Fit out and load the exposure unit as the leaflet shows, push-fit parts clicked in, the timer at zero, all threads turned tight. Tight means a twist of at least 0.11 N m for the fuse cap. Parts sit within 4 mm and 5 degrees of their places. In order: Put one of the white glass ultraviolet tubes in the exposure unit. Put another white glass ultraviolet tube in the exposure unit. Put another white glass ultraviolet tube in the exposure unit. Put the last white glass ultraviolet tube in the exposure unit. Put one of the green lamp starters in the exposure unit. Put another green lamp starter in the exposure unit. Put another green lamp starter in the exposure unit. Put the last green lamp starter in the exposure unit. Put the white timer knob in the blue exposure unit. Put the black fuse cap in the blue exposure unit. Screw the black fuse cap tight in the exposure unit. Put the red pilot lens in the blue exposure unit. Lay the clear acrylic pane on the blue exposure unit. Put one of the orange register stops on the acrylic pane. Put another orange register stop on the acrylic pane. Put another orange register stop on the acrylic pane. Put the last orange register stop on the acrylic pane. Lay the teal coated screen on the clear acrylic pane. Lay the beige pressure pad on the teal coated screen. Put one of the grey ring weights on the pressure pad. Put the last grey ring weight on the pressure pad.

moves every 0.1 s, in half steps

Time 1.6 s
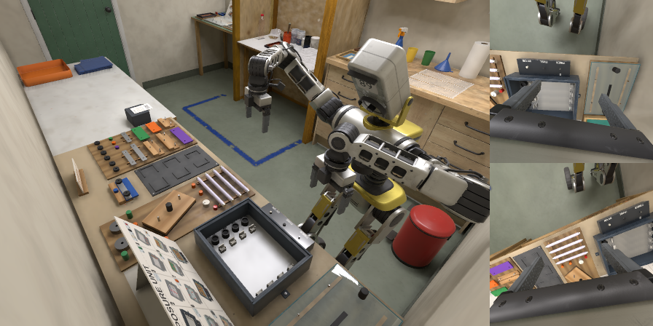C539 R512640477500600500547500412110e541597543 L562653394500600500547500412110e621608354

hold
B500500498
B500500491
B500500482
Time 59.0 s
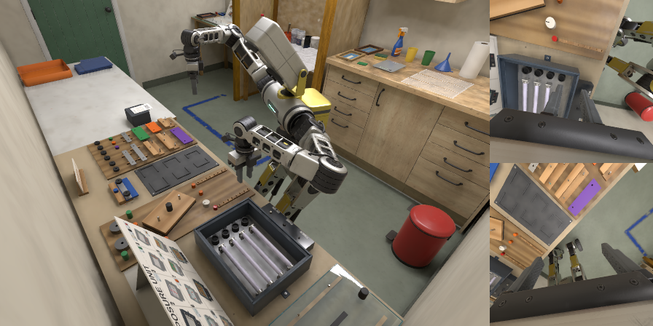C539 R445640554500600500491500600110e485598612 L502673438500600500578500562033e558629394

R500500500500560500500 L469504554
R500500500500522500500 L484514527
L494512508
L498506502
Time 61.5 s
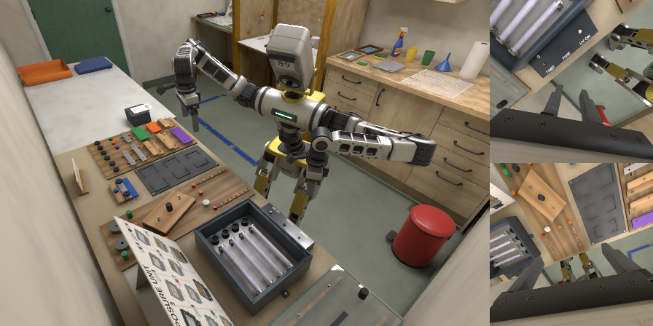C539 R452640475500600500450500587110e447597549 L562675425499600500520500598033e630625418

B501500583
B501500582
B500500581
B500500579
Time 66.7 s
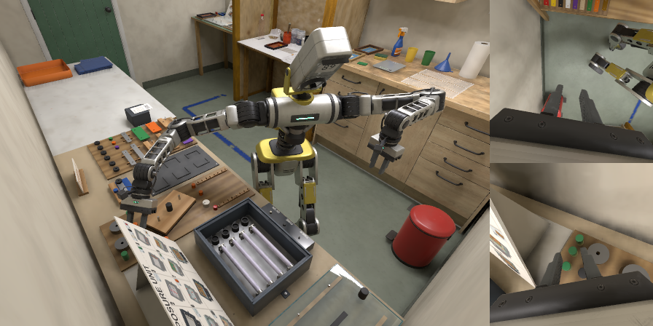C539 R407703396487574434402500520035e433663502 L628675454500600500448500586033e683625500

hold
hold
hold
hold
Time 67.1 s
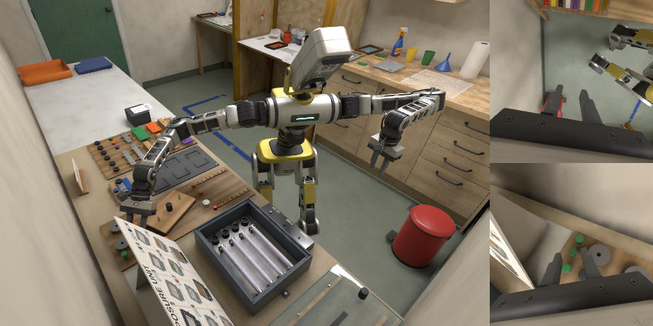C539 R407703395486574434402500520035e432662501 L628675454500600500448500585033e683625500

R500510496
R499522490e497486488
R497532484e493470478
R497540482e494462472
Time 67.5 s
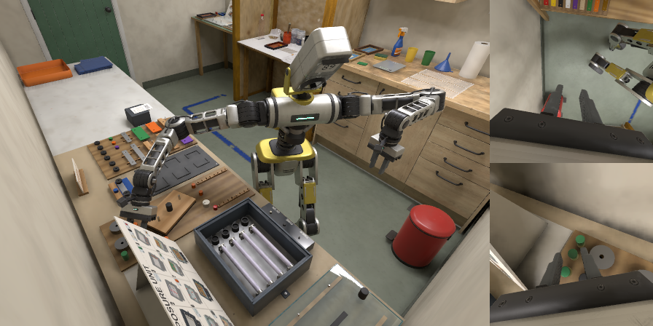C539 R407707393486574434402500520035e432658499 L628675454500600500448500586033e683625500

R497540484e496462470
R497534488500500500490e498466470
R498522494e499476480
R500508498e499486488
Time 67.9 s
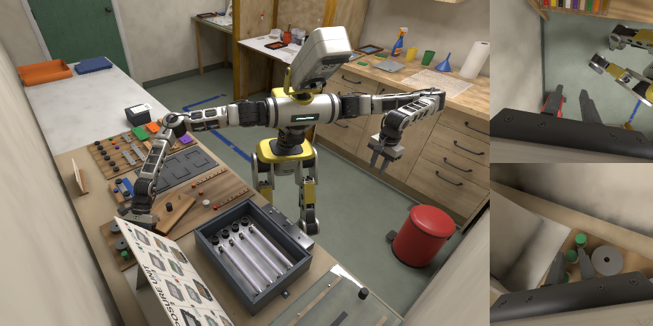C539 R406715390486574435402500520025e431651493 L628675454500600500448500586033e683625500

R500502500
hold
hold
R500500500500500500496
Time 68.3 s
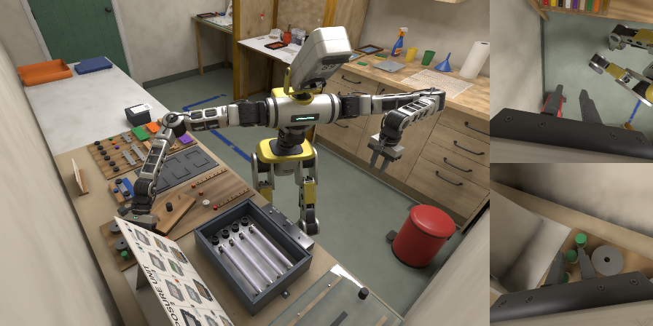C539 R406715390486574434402500520025e431650492 L628675454500600500448500586033e683625500

hold
R500500500
R500500500500500500479
hold
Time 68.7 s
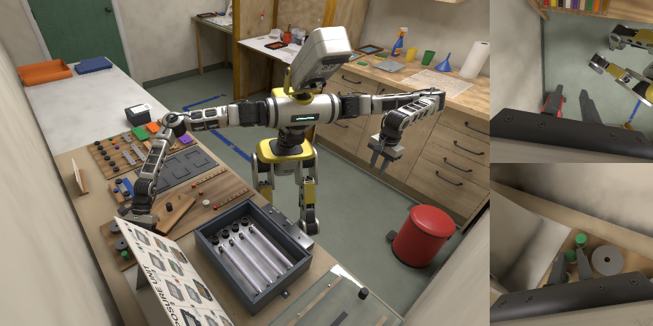C539 R406715390487574434402500520019e431650492 L628675454500600500448500586033e683625500

hold
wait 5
R500484500
R502466504
R507452512500502500500e496504526
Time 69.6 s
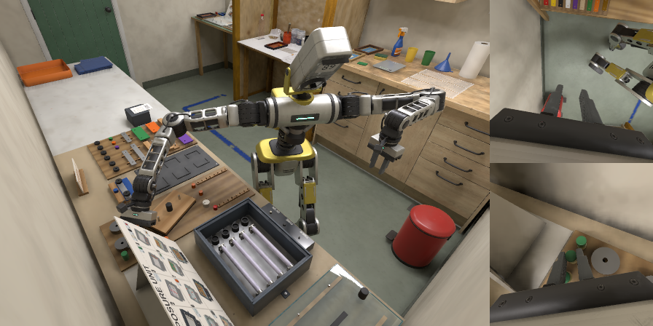C539 R407710391486574434402500520019e431652494 L628675454500600500448500585033e683625500

R515446521500508500500e498500540
R528444536500514500500e499508550
R539446547500520500500e501512554
R551448557500524500500e505518556
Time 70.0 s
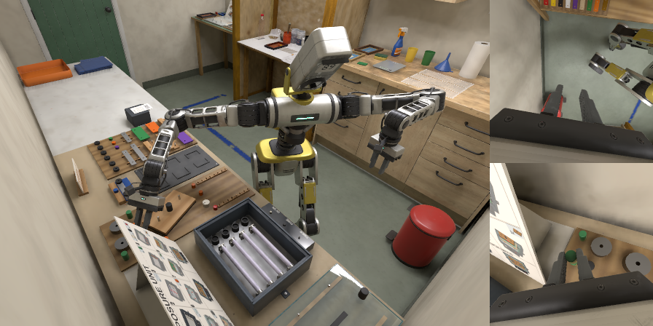C539 R414698400478574437405500532019e431653505 L628675454500600500448500585033e683625500

R558450562500528500500e507520553
R569454558500532498500e506512534
R579464551502534498500e503508510
R590476532502536500500
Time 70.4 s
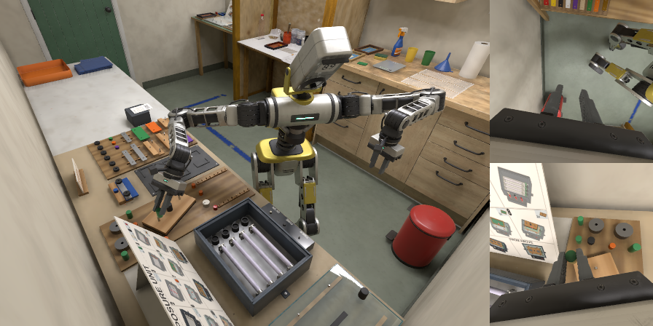C539 R429688412463574444416500554019e432656513 L628675454500600500448500586033e683625500

R597488514500536500500
R600502496500534498500
R601512482502532498500
R600520472502530500500
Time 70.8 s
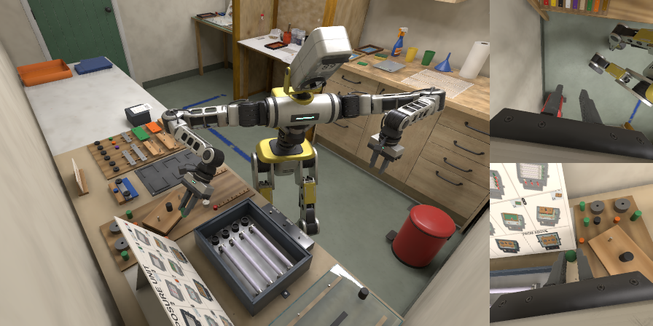C539 R448688411452574453430500572019e431647494 L628675454500600500448500586033e683625500

R596524468502530500500
R590530469500528498500
R584536473500526498500
R567550480500520498500e558484405
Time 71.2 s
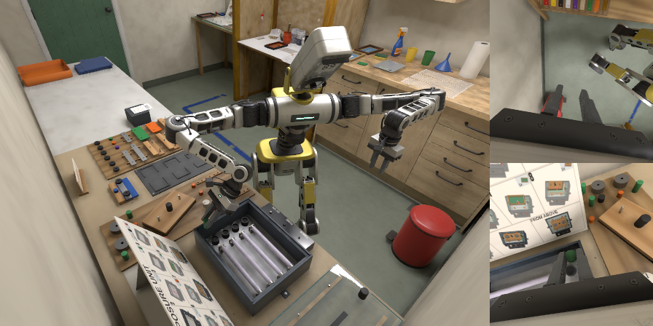C539 R470696404442574466449500586019e441637463 L628675454500600500448500586033e683625500

R547560487500512498500e546498435
R524554495500506500500
R508540500
R502522502
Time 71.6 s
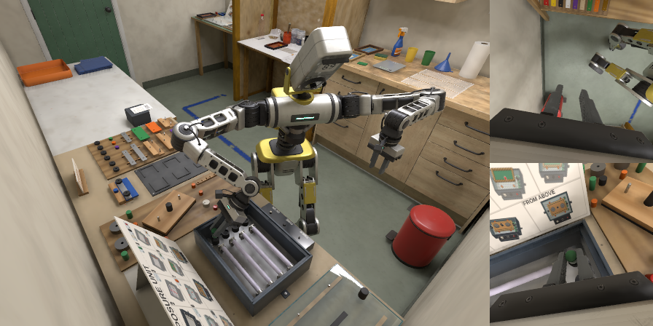C539 R474706403441574468453499588019e449638453 L628675454500600500448500586033e683625500

hold
hold
hold
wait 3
R498508498
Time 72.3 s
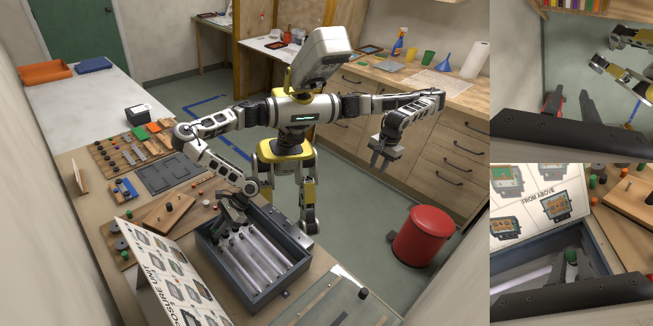C539 R475707403441574468452500588019e449639453 L628675454500600500448500585033e683625500

R496514498
R498516498
R500512500
R500512500
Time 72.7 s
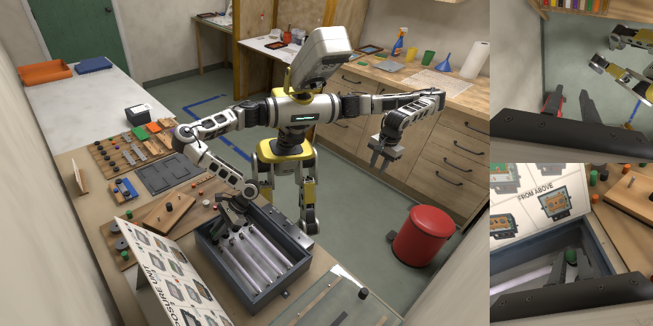C539 R474710402441574468452500588019e449640452 L628675454500600500448500585033e683625500

R500510500
R500510500
hold
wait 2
R498506498
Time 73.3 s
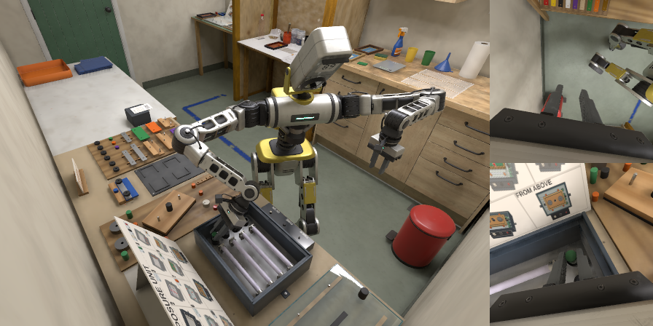C539 R474711402441574468452500588019e450640452 L628675454500600500448500585033e683625500

R496514498
R494520496
R492524496
R492526496
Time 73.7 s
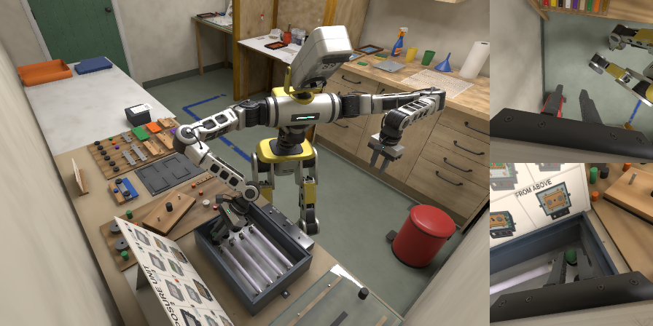C539 R474712403440574468453500588019e450641452 L628675454499600500448500586033e683625500

hold
hold
R496510498
R500498498
R500496500
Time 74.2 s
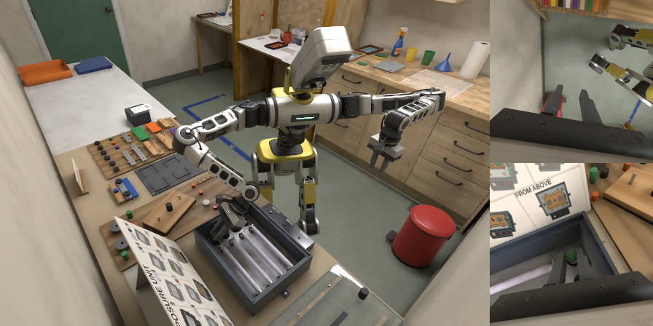C539 R474712403440574468453500588019e450641452 L628675454500600500448500585033e683625500

hold
hold
hold
hold
R500494498500500498511
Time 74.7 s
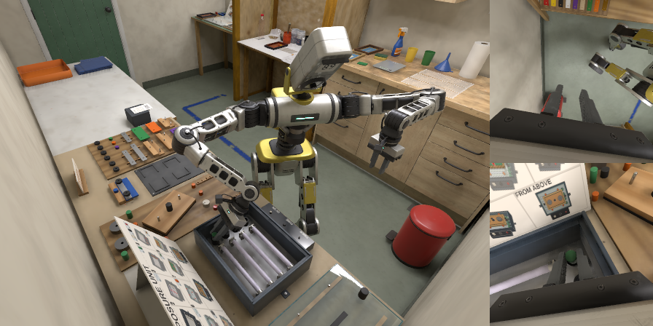C539 R474712403441574468452500588019e450641452 L628675454500600500448500585033e683625500

hold
hold
hold
R502496502
R506482504
